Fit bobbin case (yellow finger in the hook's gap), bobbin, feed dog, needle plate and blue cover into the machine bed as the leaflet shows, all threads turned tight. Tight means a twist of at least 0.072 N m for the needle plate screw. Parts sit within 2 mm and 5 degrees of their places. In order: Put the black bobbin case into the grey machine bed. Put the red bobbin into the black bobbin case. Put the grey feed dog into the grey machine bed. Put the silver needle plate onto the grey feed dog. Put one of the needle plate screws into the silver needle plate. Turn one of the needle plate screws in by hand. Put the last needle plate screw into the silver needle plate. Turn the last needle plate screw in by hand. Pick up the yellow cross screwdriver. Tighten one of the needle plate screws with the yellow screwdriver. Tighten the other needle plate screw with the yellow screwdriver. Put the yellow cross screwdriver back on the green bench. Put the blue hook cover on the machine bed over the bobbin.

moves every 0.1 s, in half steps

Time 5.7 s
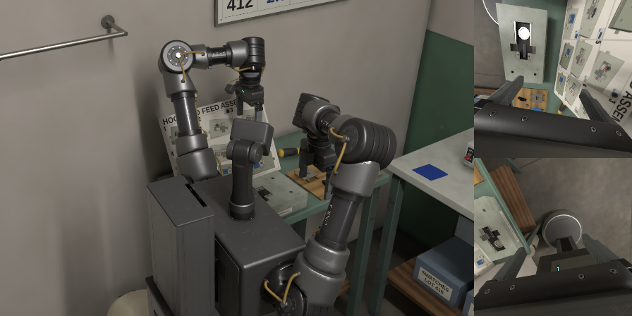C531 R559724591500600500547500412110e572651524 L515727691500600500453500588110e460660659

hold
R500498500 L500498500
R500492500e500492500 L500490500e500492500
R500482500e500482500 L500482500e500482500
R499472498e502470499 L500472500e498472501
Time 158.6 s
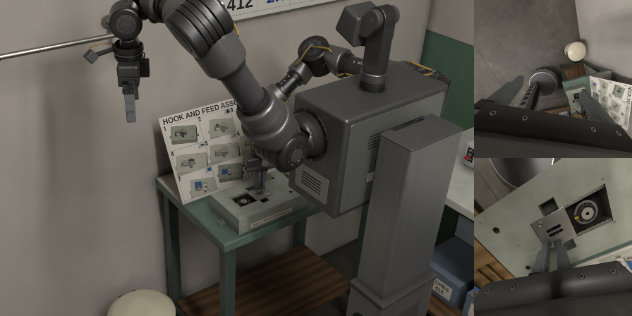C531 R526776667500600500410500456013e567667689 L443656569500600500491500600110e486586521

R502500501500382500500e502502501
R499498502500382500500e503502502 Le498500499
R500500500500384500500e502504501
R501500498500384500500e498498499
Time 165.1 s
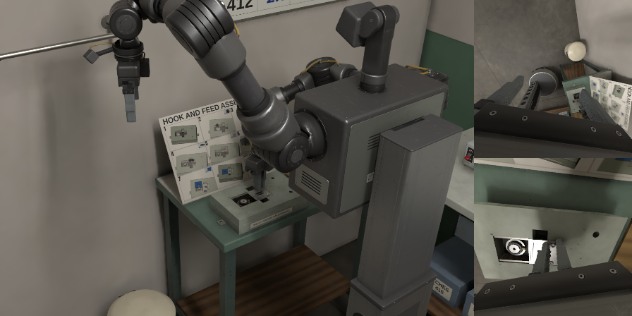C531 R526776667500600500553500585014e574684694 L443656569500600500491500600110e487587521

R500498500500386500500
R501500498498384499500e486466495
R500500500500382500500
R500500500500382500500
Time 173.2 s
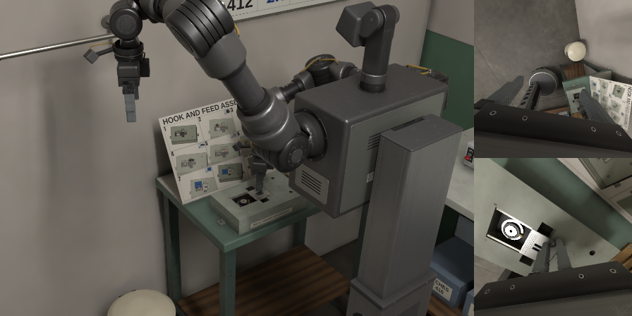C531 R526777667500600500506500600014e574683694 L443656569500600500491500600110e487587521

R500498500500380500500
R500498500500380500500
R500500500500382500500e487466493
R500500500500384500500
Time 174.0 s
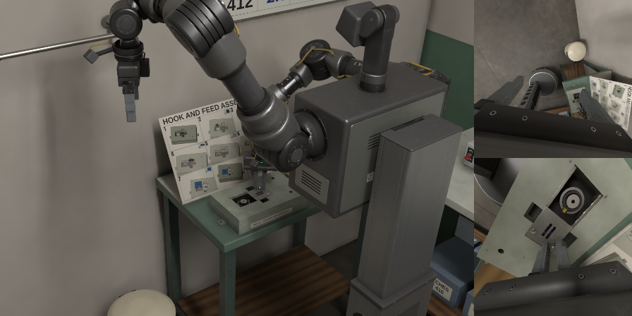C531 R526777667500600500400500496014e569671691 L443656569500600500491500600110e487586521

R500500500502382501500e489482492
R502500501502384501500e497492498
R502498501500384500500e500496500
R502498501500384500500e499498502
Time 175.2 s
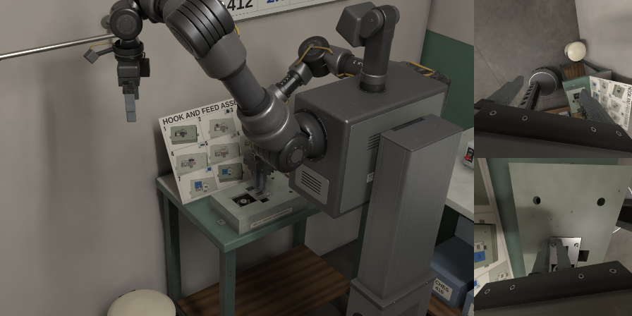C531 R526777667500600500582500443014e567667689 L443656569500600500491500600110e487587521

R501500498500382500500e499502502
R500500500500382500500e500502500
R500500500500382500500
R500500500500406500500
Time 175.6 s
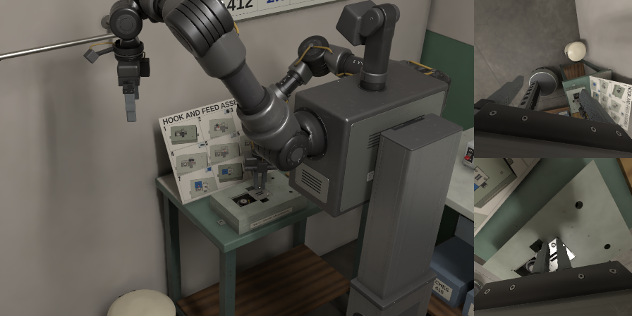C531 R526777667500600500598500521014e567667689 L443656569500600500491500600110e486586521

R501500498500452500500
R500498500
hold
hold
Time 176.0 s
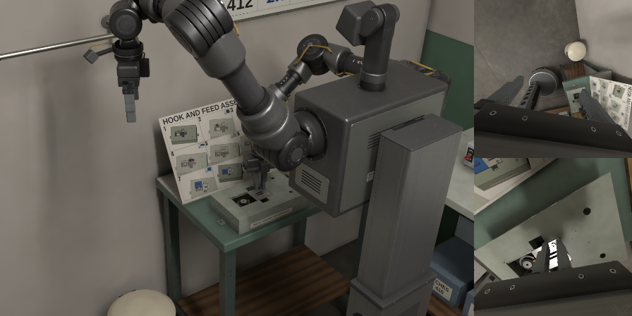C531 R526777667500600500594500533014e566665688 L443656569500600500491500600110e486586521

R502500501500500500500
hold
R500500500500500500496
hold
hold
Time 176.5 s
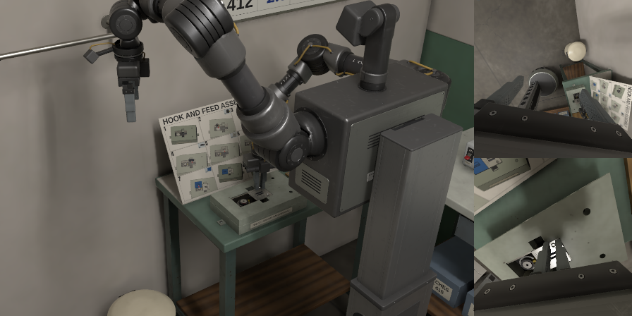C531 R526777667500600500594500533010e566665688 L443656569500600500491500600110e486586521

R500500500500500500497
hold
hold
R500500500500524500500
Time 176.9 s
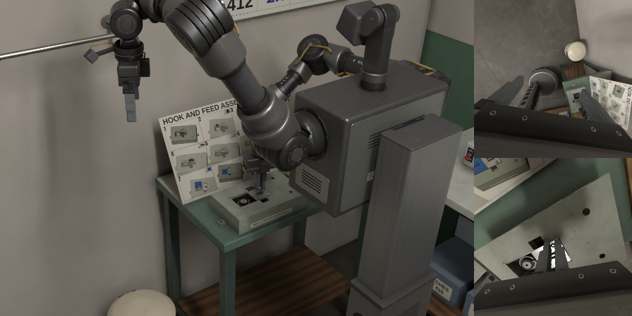C531 R526777667500600500594500533008e566665688 L443656569500600500491500600110e486586521

R500500500500568500500
R498500499500604500500
R498500499500616500500
R498500499499616502500
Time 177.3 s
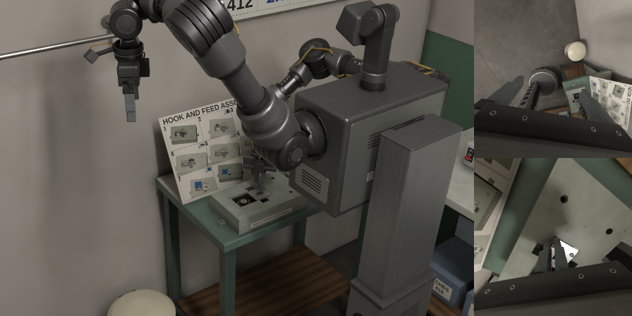C531 R526776667501600500596500472008e568670691 L443656570500600500491500600110e486586521

R498500499499618502500
R498500499500620500500
R498500499500618500500
R498500499502618501500
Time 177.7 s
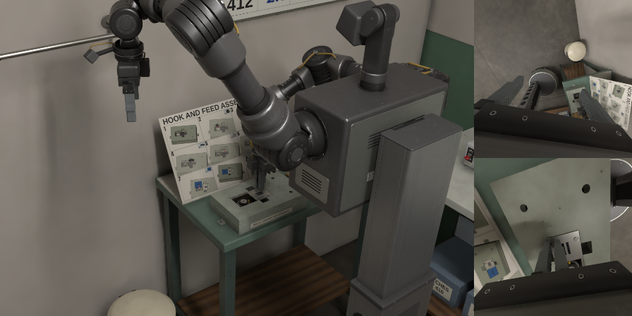C531 R526776667501600500544500410008e572677693 L443656569500600500491500600110e486586521

R498500499500618503500
R498500499499618502500
R498500499499618502500e509520504
R498500499500620500500e500506500
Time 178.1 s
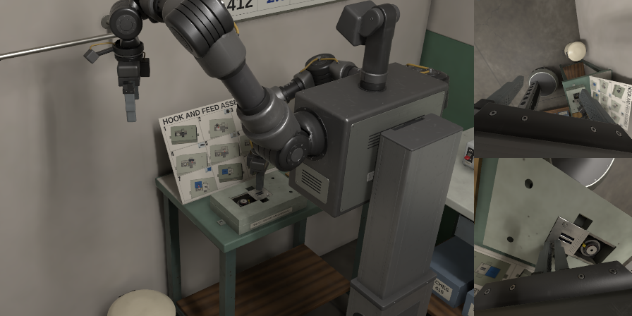C531 R526776667500600500464500407008e574683694 L443656569500600500491500600110e486586521

R498500499500620500500e500502500
R498500499500616500500e500500500
R500500500500618500500e500500500
R500500500500616500500e500500500
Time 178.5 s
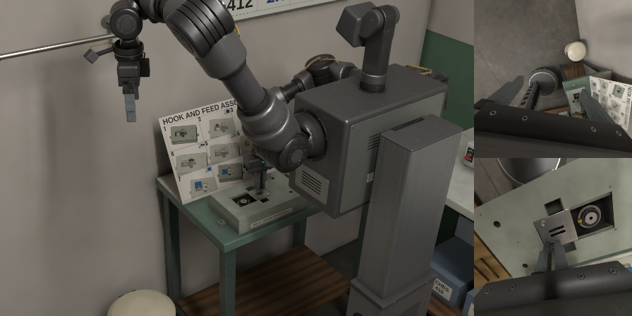C531 R526776667500600500407500464008e574683694 L443656569500600500491500600110e487587521

R500500500500616500500e500498500
R500500500500618500500e500500500
R500500500500618500500e500498500
R500500500500618500500e500502500
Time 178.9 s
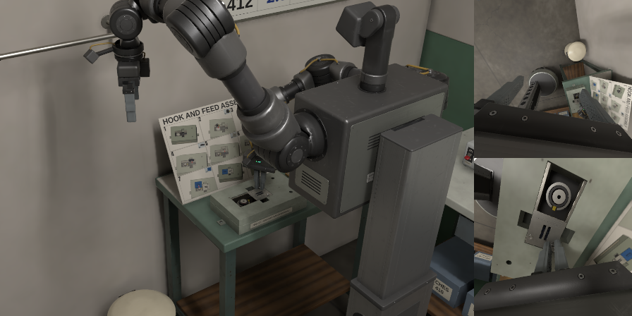C531 R526777667500600500406500535008e574683694 L443656569500600500491500600110e487586521

R500502500500618500500e500498500
R500500500500618500500e500502500
R500500500500618500500e500498500
R500500500500620500500e500502500
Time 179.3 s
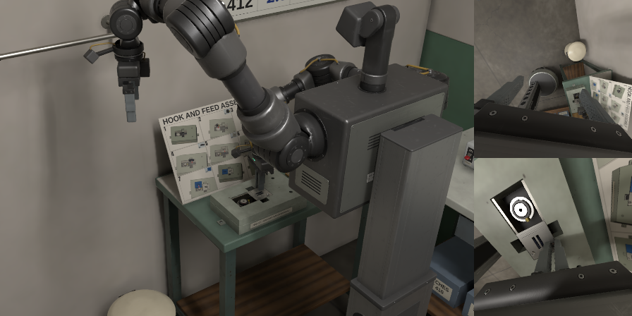C531 R526777667500600500473500596008e574683694 L443656569500600500491500600110e487587521

R500500500500618500500e500498500
R500500500500618500500
R500500500500618500500e504516501
R500500500500594500500
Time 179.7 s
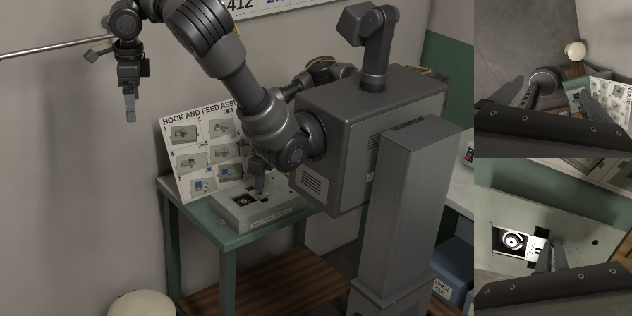C531 R526777667500600500553500585008e574685694 L443656569500600500491500600110e487587521

R500500500500550500500
hold
hold
hold
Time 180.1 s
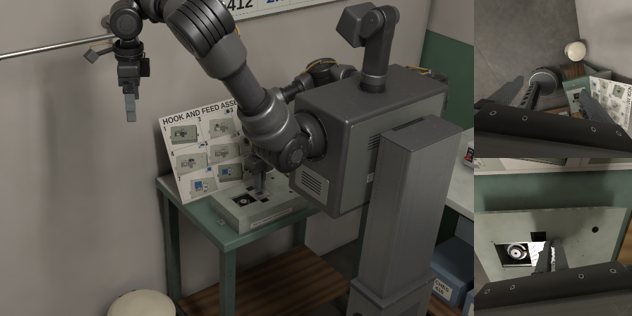C531 R526777667501600500570500571008e575686694 L443656569500600500491500600110e487587521

R500500500499500502506
hold
hold
hold
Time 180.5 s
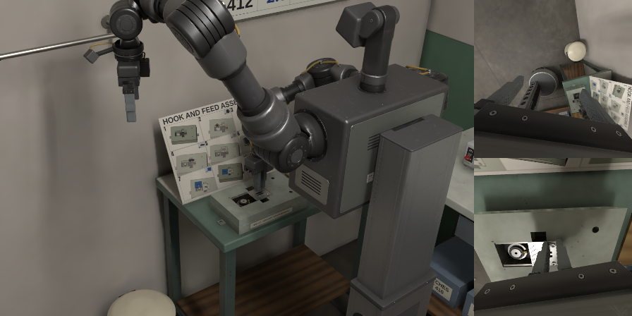C531 R526777667500600500570500571014e575686694 L443656569500600500491500600110e487587521

R500500500500492500500
R500500500500454500500
R500500500502414501500
R500500500502392501500
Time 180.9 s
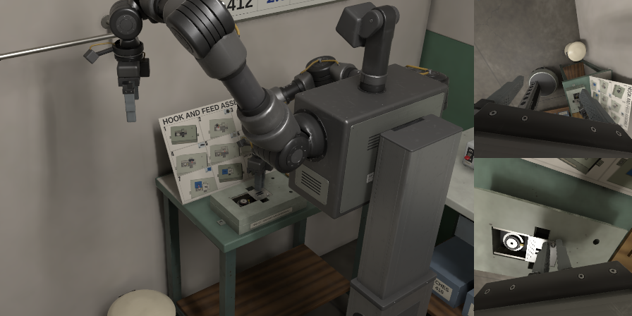C531 R526777667500600500546500589014e575684694 L443656569500600500491500600110e487587521

R500500500501386498500e485464494
R501500498501386498500
R501500498500386500500
R502500501500388500500
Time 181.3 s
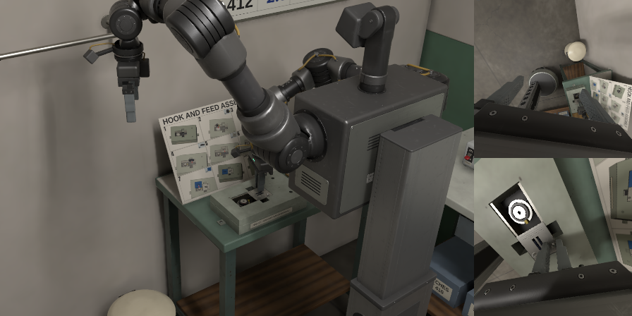C531 R526777667500600500459500591014e572678693 L443656569500600500491500600110e487587521

R502500501500386500500e486470492
R502500501500386500500
R500500500500386500500
R500500500500386500500e485466487
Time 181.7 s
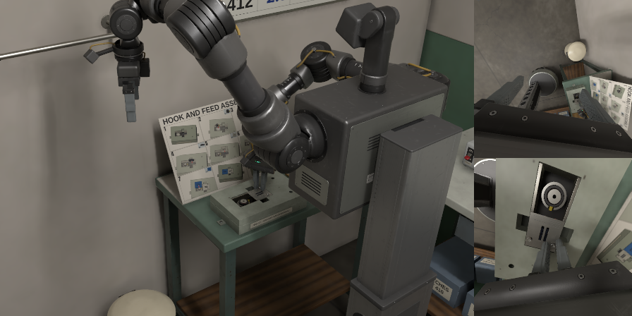C531 R526777667500600500406500534014e570672692 L443656569500600500491500600110e487587522

R500500500500386500500
R500498500500386500500e491482491 Le500498497
R500498500500386500500e497494498
R500500500500386500500e500500500 Le503500502
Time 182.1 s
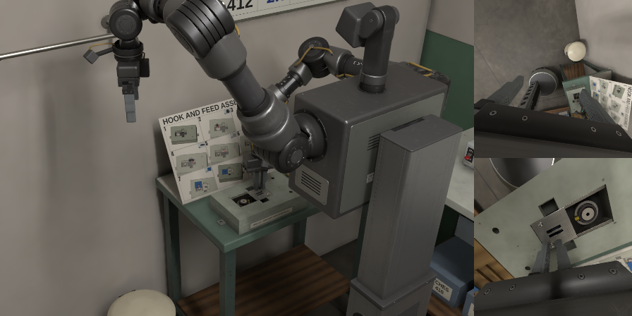C531 R526777667500600500410500456014e567668690 L443656569500600500491500600110e487587521

R502500501500386500500e500500500
R500500500500388500500e500498500 Le500498500
R500500500500386500500e500502500
R500500500500384500500e500498500 Le495498497
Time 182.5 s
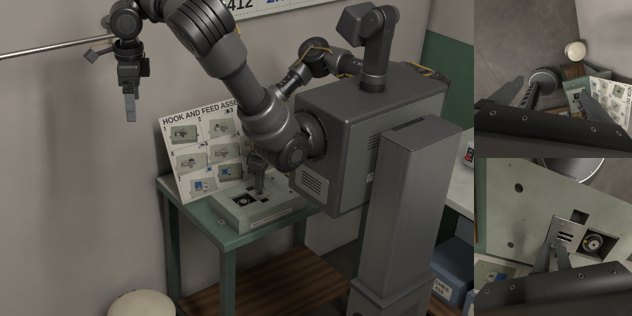C531 R526777667500600500460500408014e567668689 L443656569500600500491500600110e487586521

R500500500500386500500e502498501 Le498500499
R500500500500386500500e500502500
R501500498500394500500
R502500501500432500500e498496499
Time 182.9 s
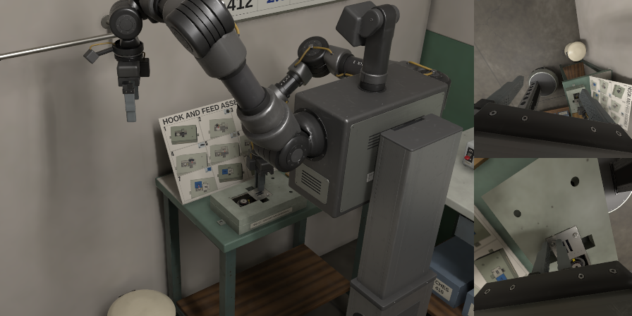C531 R526777667500600500543500410014e567667689 L443656569500600500491500600110e487586521

hold
hold
R500500500500500500500
hold
hold
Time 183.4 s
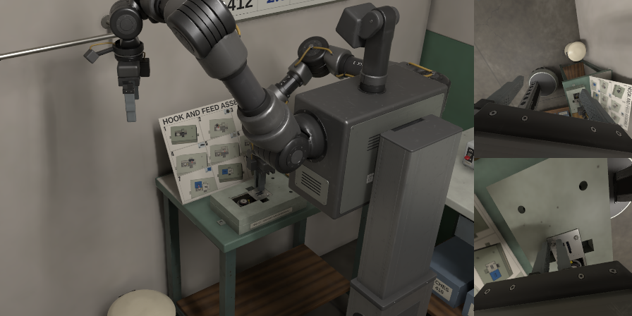C531 R526777667500600500548500412014e567667689 L443656569500600500491500600110e487587522

R501498498499500502495
hold
R500500500500500500500
R500500500500500500497
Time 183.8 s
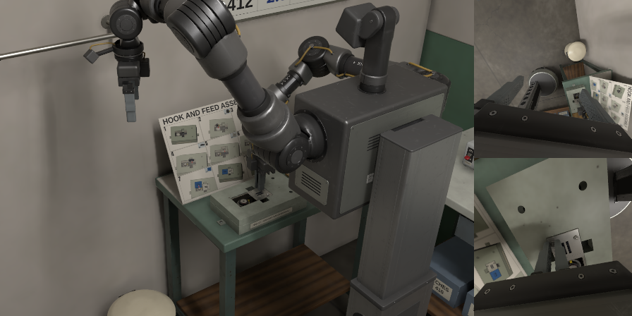C531 R526777667500600500548500412008e567667689 L443656569500600500491500600110e487587522

hold
hold
R500500500500524500500
R500500500500566500500
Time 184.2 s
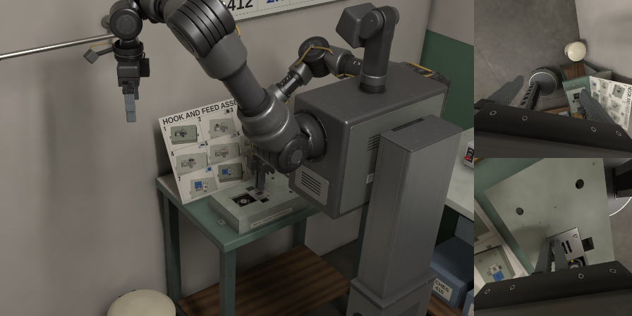C531 R526777667500600500543500410007e568668690 L443656569500600500491500600110e487587522

R500500500500600500500
R500500500500612500500
R500500500500612500500
R500500500500614500500
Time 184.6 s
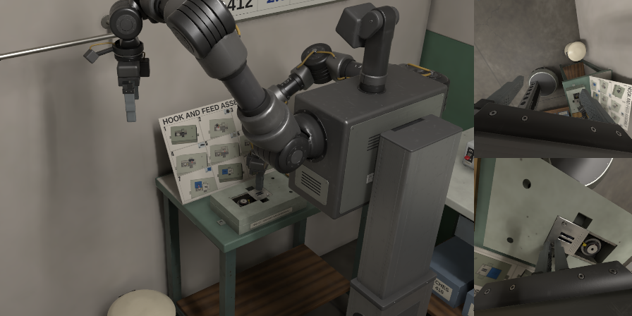C531 R526777667500600500463500407007e570674692 L443656569500600500491500600110e487587522

R500500500500614500500
R500500500500614500500e509526504
R500500500499614502500
R498500499499614502500
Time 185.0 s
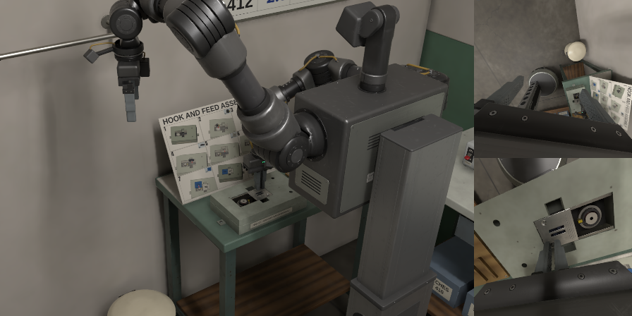C531 R526777667500600500407500463007e573680693 L443656569500600500491500600110e487586521

R498500499500614500500
R498500499500614500500e503510500
R498500499500612500500e498498499
R498500499500614500500e498496499
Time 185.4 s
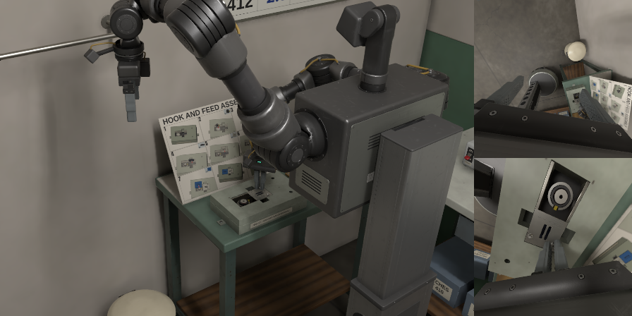C531 R526777667500600500409500541007e574683694 L443656569500600500491500600110e487586521

R498500499500614500500e500502500
R498500499500612500500e500496500
R498500499500612500500e500500500
R498500499500612500500e500496500
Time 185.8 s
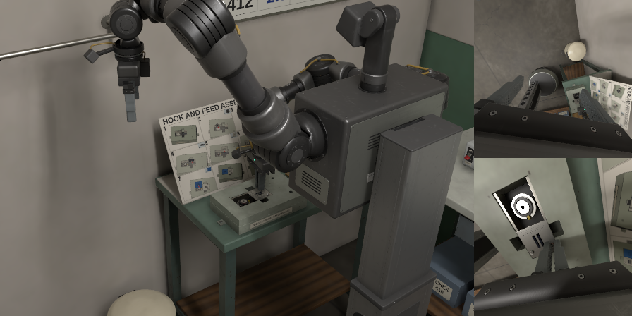C531 R526777667501600500465500594007e574683694 L443656569500600500491500600110e487586521

R498500499499612502500e503504502
R498500499502614501500e498496499
R500500500500614500500
R500500500500612500500
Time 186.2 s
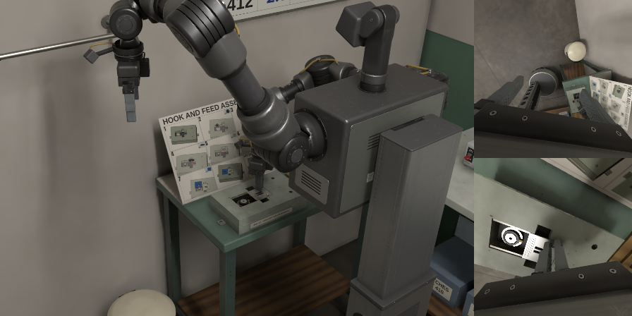C531 R526777667500600500543500591008e574684694 L443656569500600500491500600110e487586521

R500500500499590502500e506516502
R500500500499548502500
R501500498
hold
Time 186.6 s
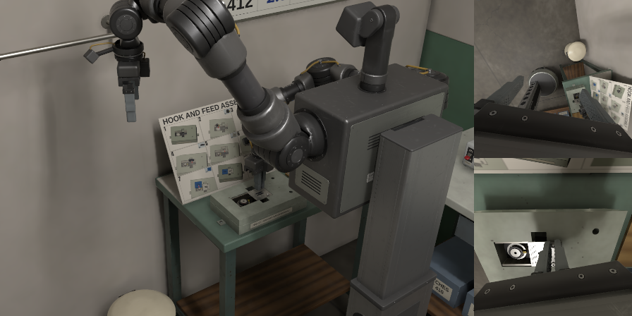C531 R526777667500600500568500573008e575686694 L443656569500600500491500600110e487586521

hold
R501500498500500500506
hold
hold
hold
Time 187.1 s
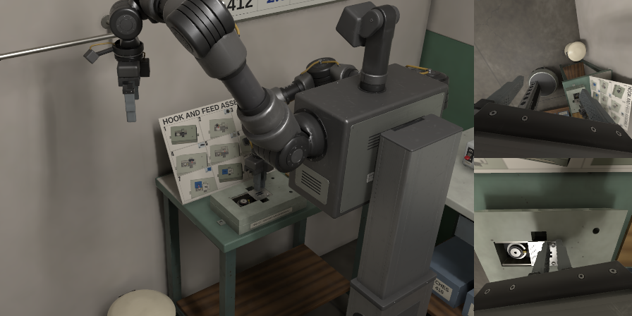C531 R526777667500600500568500573014e575686694 L443656569500600500491500600110e487586521

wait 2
R500492500
R500482500
R502466504500498500500e500470507
R507458507500496500540e503454512
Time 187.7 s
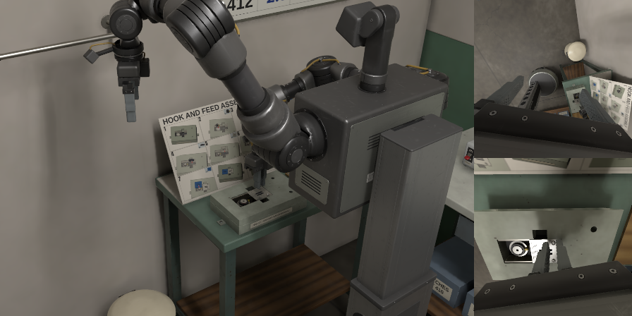C531 R526773667500600500568500574014e575683695 L443656569500600500491500600110e487586521

R517458524500490500540e512448521
R529470543500482500540e530462531
R544484566500472500529
R556498584500464500500
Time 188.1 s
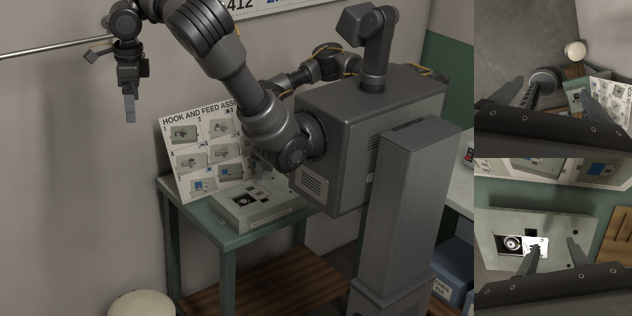C531 R531767675500600500558500581059e581675701 L443656569500600500491500600110e487587521

R563508594500460500500
R565512595498460499500
R561514600501460498500
R553512602500458500500e558484529
